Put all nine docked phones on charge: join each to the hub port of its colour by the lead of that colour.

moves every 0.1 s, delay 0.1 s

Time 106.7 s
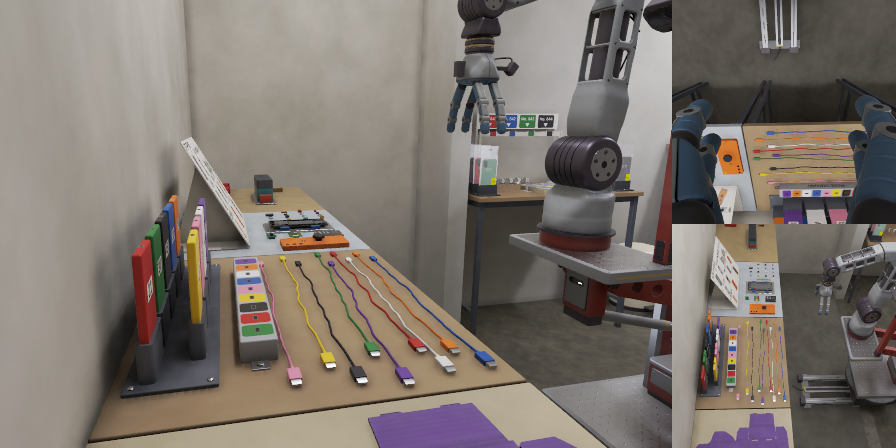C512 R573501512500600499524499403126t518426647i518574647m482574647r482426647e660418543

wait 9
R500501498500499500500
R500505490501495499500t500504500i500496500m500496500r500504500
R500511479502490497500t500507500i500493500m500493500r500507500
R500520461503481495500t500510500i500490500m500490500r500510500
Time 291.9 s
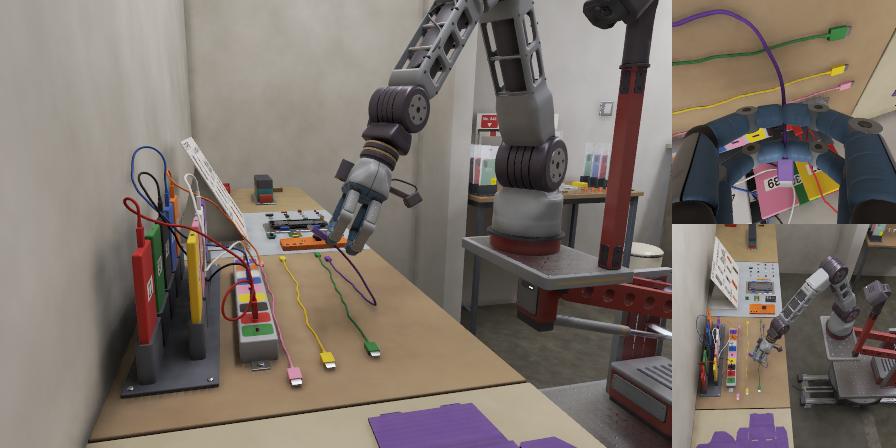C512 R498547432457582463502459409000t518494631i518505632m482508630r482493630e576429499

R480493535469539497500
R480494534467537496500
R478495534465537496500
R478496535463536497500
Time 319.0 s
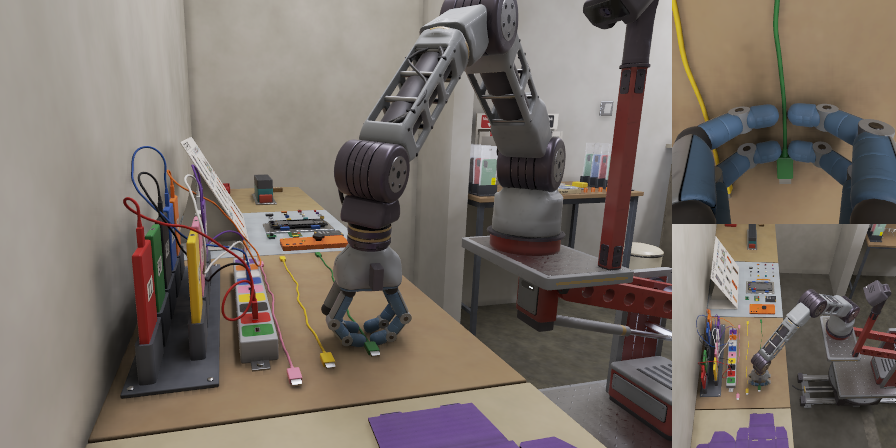C512 R510577411498600510598500521004t518490631i518510631m482509630r482491630e559459464

Rt500504500i500495500m500496501r500504501
Rt500504500i500495500m500500501r500500501
Rt500504500i500495500m500501500r500499500
Rt500505499i500494499
Rt500506499
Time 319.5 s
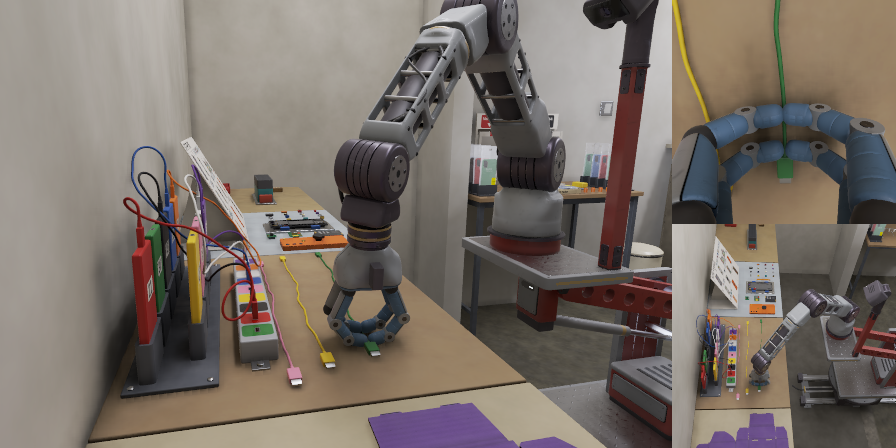C512 R510577411498600510598500521000t518494632i518506632m482509631r482491631e559459464

hold
Rt500503497i500495497m500497499r500503499
Rt501505495i500491494m500493496r500507496
hold
Ri500492495m500494497r500506497
Rt500505497
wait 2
R501492495499500501500
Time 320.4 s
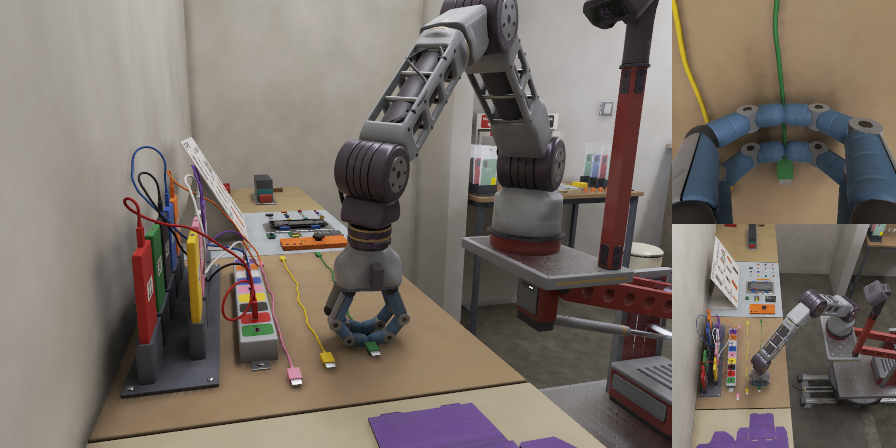C512 R510577411498599510598500521000t519495631i518505632m482508630r482492630e559459464

R503483487498499503500
R505475470496495505500
R507472453494492507500
R507473441496488511500
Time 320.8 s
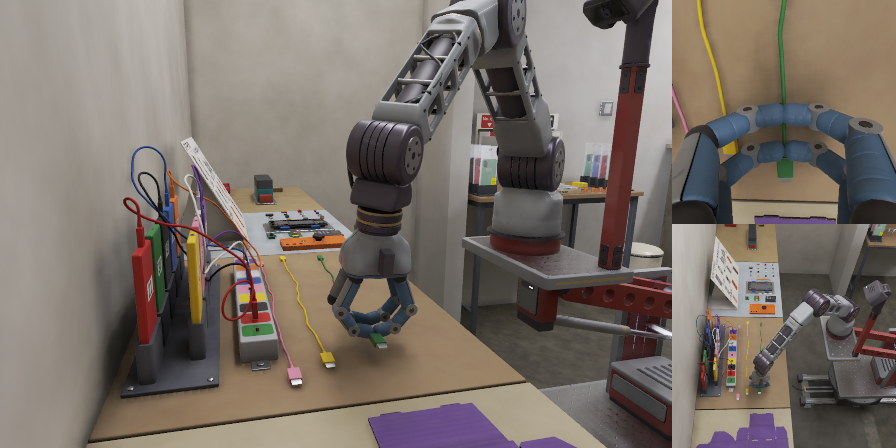C512 R512567398491599504596508526000t519495631i518505632m482508630r482492630e564457462

R505475437500484516500
R502477437505481522500
R497476440508480528500
R491478452512480534500
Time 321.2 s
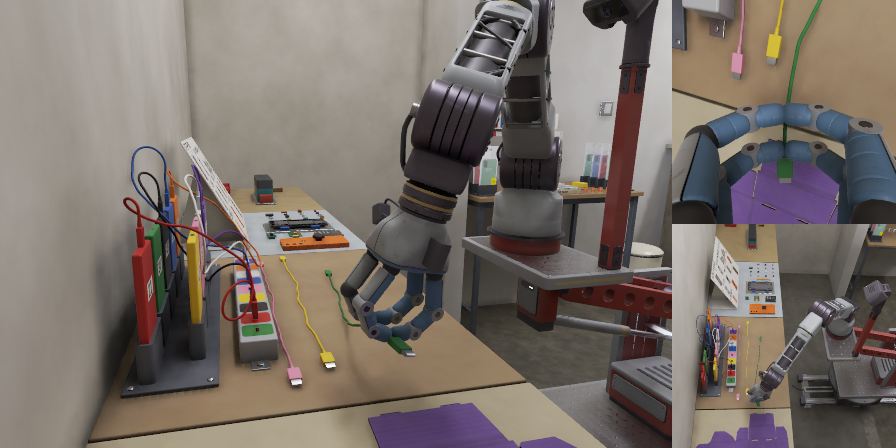C512 R512558375465594503583529548000t519495631i518505632m482508630r482492630e571462454

R485479468516481539500
R480482486520483540500
R476485501522484540500
R472488516524483539500
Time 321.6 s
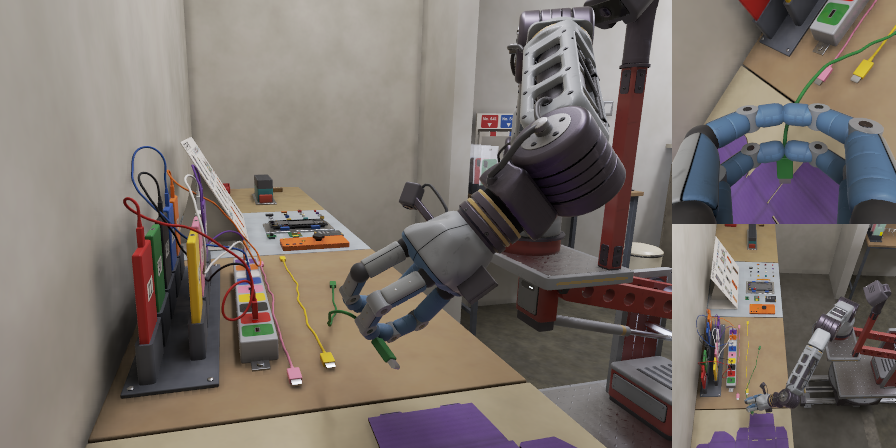C512 R503547365416554507538548579000t519495631i518505632m482508630r482492630e582473441

R470490528526483536500
R467493540526482532500
R465496549525481528500
R463500555522482523500
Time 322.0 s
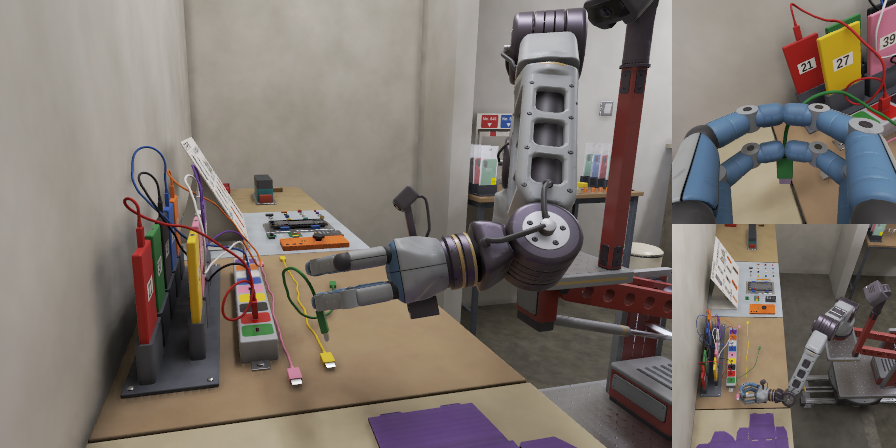C512 R488542379400507493495523597000t519495631i518506632m482508630r482492630e576470445

R464505554518484517500
R467511546513489510500
R471516534508494505500
R480516519
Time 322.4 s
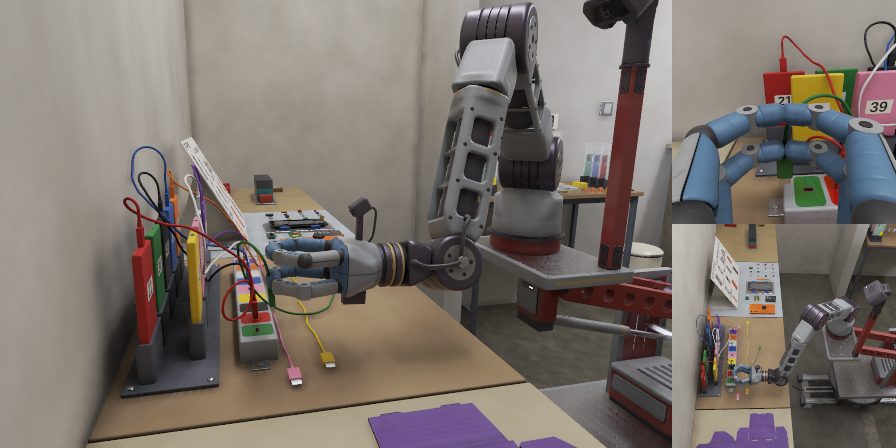C512 R474546398403493476476501597000t519495631i518506632m482508630r482492630e561469454

R488512508501501501500
R495506501
hold
hold
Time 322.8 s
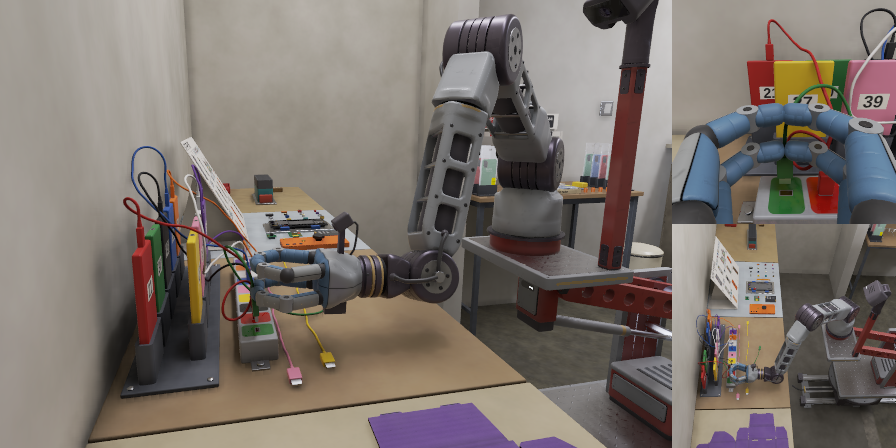C512 R470549400403492477477500597000t519495631i518506632m482508630r482492630e558472454

hold
R500501500
R501503500
R502504501
R502505501
R502506500
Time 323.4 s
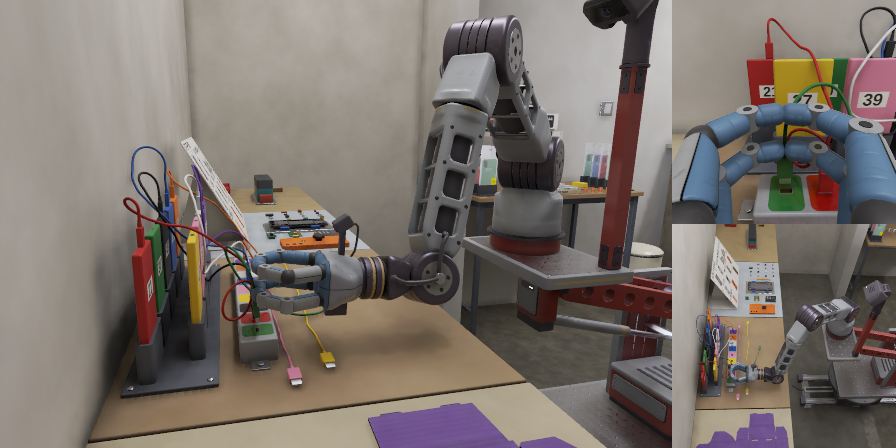C512 R471550400403492477477500597000t519495631i518506632m482508630r482492630e558473453

R501505500
R500504500
R499503500
R499503500
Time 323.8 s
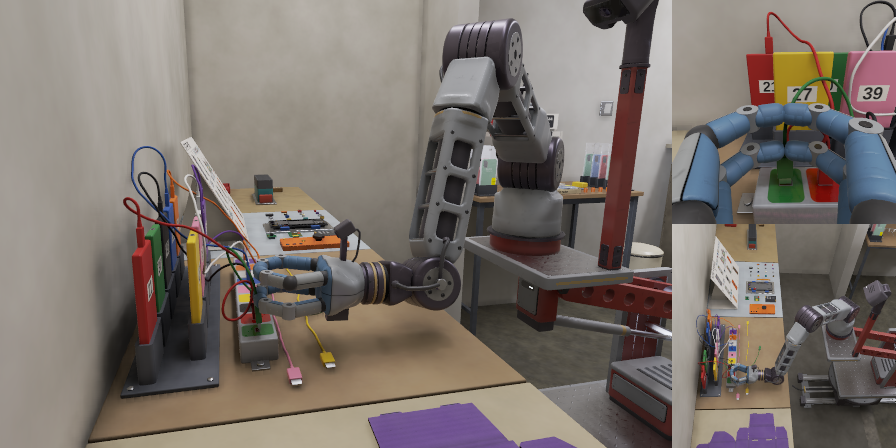C512 R471552400403492477477500597000t519495631i518506632m482508630r482492630e558475452

R499502500
R499503500
R500503500
R501503500
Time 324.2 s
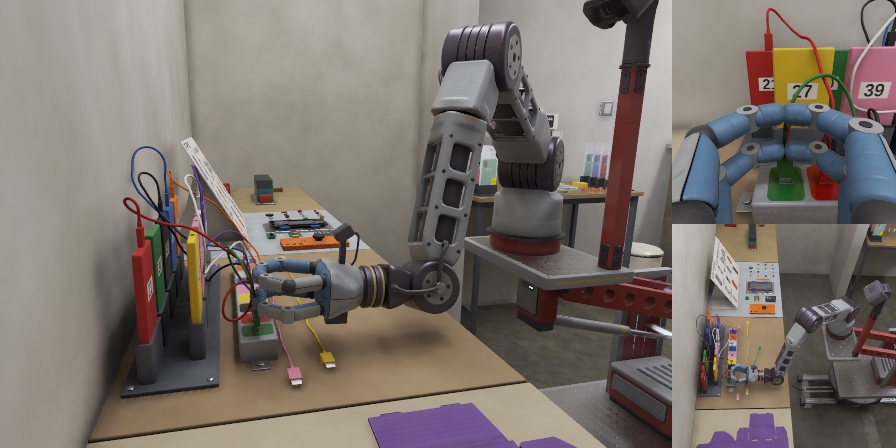C512 R471553400403492477477500597000t519495631i518506632m482508630r482492630e557475452

R501504500
R501506500
R500508500i500491495
R500509500i500490495m500493497r500507497
